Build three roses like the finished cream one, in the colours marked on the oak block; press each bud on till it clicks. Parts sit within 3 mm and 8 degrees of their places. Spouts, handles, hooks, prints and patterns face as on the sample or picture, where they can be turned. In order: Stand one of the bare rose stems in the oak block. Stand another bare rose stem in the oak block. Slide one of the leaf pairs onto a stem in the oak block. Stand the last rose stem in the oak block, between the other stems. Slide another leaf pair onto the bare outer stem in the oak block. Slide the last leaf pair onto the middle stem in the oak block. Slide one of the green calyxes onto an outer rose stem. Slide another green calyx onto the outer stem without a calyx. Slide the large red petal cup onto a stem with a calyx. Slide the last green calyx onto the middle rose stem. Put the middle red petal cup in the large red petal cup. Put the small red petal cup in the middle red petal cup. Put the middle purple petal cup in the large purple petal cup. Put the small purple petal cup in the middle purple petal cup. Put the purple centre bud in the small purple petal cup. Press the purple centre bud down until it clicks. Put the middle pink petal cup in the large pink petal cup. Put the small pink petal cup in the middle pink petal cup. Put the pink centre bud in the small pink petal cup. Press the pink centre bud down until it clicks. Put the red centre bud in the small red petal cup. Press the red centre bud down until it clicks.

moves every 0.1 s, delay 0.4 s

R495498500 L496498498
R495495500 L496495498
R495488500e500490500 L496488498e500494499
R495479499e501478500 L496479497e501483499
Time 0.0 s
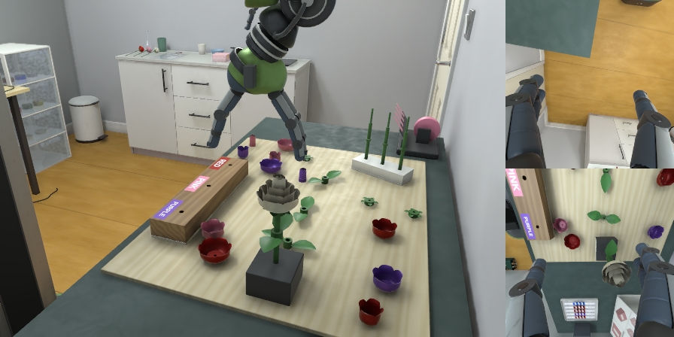C525 R501562397500600500596500471126t500425646i512574647m488574647e437475402 L514538616500600500404500529126t500575645i512426647m488426647e459457568

R495472499e501471500 L496472497e500476499
R494471499e500473500 L495471497e500477499
R494476500e497485501 L495477498e500485499
Re496495501 L496486498e498495499
hold
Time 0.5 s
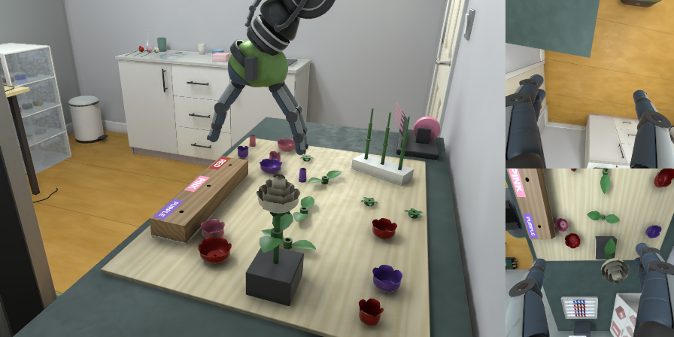C525 R501558397499600500596501471126t500425646i512574647m488574647e437472402 L514534616500600500404500529126t500575645i512426647m488426647e459454568

L497497498
hold
hold
hold
R495497499t500501500i500499500m500499500 L494499497
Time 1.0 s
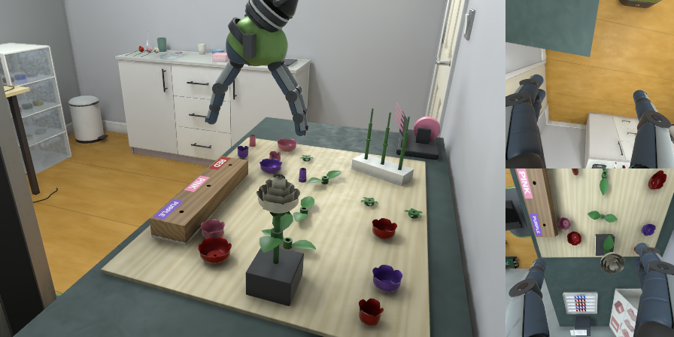C525 R500552397500600500596500471126t500425646i512574647m488574647e437465402 L514527616500600500404500529126t500575645i512426647m488426647e459447568

R496497497502498499500t500509500i500491500m500491500 L490507494499500502500
R496497495503496498500t500512500i500488500m500488500 L484518490497500504500
R498498493505494497500t500511499i500489499m500489499 L478531486496500507500
R499498491507491496500t500510499i500490499m500490499 L473539483495501508500e492543493
R500498489509488494500t500511500i500489500m500489500 L468547479494501509500e491550492
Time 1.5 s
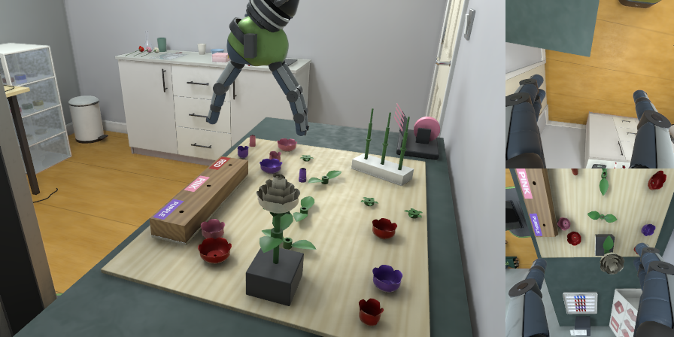C525 R501552397499600500596500471126t500426646i512573647m488573647e437465402 L514527616500600500404500529126t500575645i512426647m488426647e459447568

R500498487510486493500t500512500i500488500m500488500e499500488 L464551476494501509500e490550491
R500497485510486492500t500512500i500488500m500488500 L463550475494500509500e487549490
R499497486509486493500t500512500i500488500m500488500 L464547476495500508500
R498498485509486493500t500512500i500488500m500488500 L465545476495501508500e493523493
R497498484510484492500t500512500i500488500m500488500 L463547474495501508500e495518493
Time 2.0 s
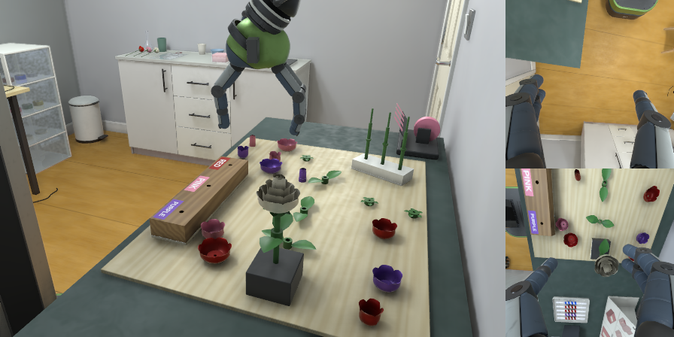C525 R502552394504600509598497483092t500445645i512554647m488554647e436466400 L506542610489599493405492530126t500575645i512426647m488426647e457460566

R497498483510482491500t500512500i500488500m500488500 L461549471495501508500e492524491
R496498481510481491500t500512500i500488500m500488500 L460550469495501508500e488531488
R494499481510481491500t500512500i500488500m500488500 L459549468496501508500e489528488
R492499480510480491500t500512500i500488500m500488500 L459548468496501507500e488530487
R491498479509480490500t500506498i500496499m500496499e493508485 L459547467496501506500e485533485
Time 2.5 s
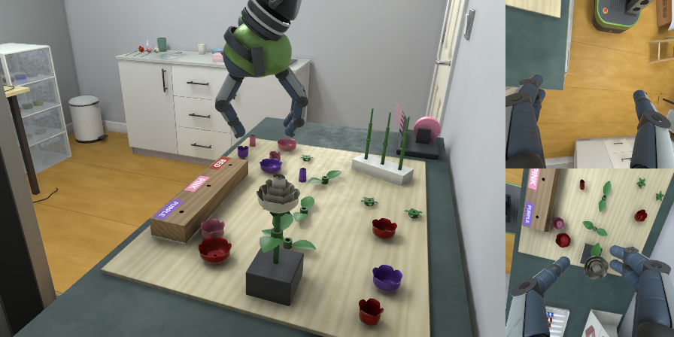C525 R503551389511596524599488503055t500464646i512535647m488535647e435467394 L492563601477596486407482532126t500575645i512426647m488426647e453474563

R489498478508479490500t500502500i500498500m500498500e491511485 L458547466496501506500e481537482
R488499478508479490500t500505499i500496499m500496499e490513486 L459545465497501505500e481535482
R487499476507478490500t500514496i500489497m500489497e491511486 L459544465497501505500e480535481
R485500476506478491500t500499500i500500501m500500501e491510486 L460542465498501504500e483529482
R484500475505478491500t500505498i500495499m500495499e491509486 L460542465498501504500e483527482
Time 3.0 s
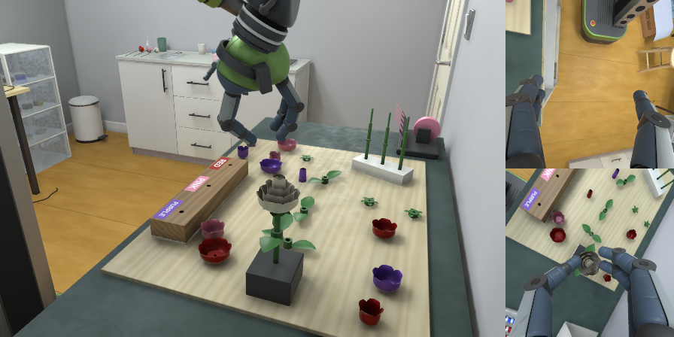C525 R503551381514590541592473527025t500479645i512521646m488521646e432468388 L476584589467592481410475534126t500575645i512426647m488426647e448487559

R482501475505477491500t500494503i500503502m500503502e490509487 L461540465499501503500e480528480
R481502474504477491500t500496502i500502501m500502501 L461539465500501502500e474533476
R480503472503477491500 L462537464500501502500e469534474
R478504471502477492500 L461536464500501501500e467533473
R478505470501477492500 L461535464501501500500e466531473
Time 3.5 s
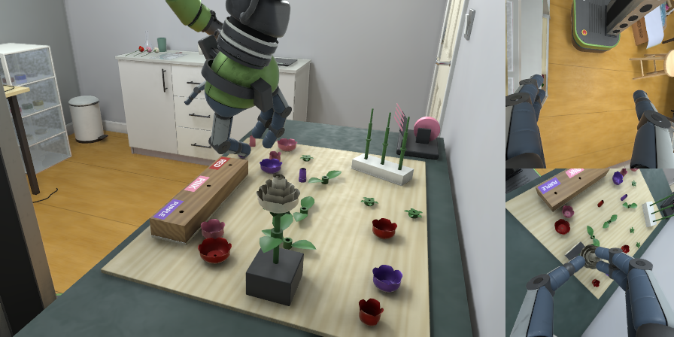C525 R498552371511584553576458550013t500486643i512515646m488515646e428474382 L460603575460589478412470536126t500575645i512426647m488426647e440500551

R477505470500477492500 L462534464502501499500
R476506469499477492500 L463532464502501498500
R475507468498476493500 L463530464503501497500
R475508467497476493500 L463528464503501496500
R475509467496476493500 L463526464504501495500
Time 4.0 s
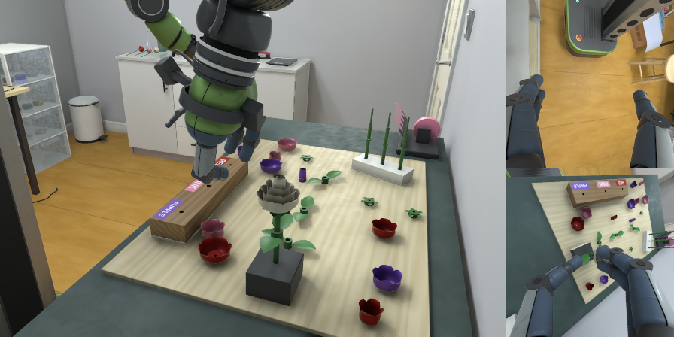C525 R491554360502581559550448569020t500481645i512518647m488518647e423480377 L445618560458588479413468538126t500575645i512426647m488426647e428514541

R474510466495477493500 L464524465504501494500
R474510466494477493500 L464521466505501493500
R475510465492478493500 L464518466505501492500
R475510465491478494500 L464513466505500490500
R475509465489479494500 L464508467505500489500
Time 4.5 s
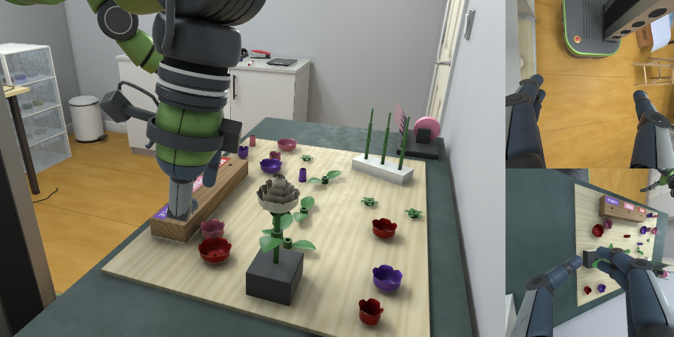C525 R481557346491583555519447583020t500481645i512518647m488518647e416487374 L430631546462591484412470538126t500575645i512426647m488426647e410525530

R476508466488479493500 L465502468505499487500
R477507468486481493500 L465494469505499485500
R479505470485482492500 L464485470505498483500
R481503473484484491500 L464476471504498482500
R483500477483486490500 L464465473502497481500
